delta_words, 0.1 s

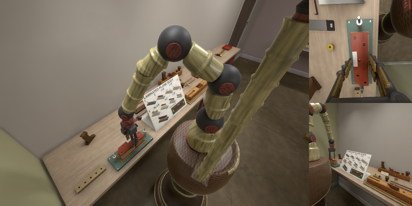R -135 814 496, 0 100 1, 74 1 -68, 53. Base. Camera 914, 1 69 72, 100 -2 0

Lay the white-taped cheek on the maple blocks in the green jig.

R down 3 tipaway 0 close 10 B500500500
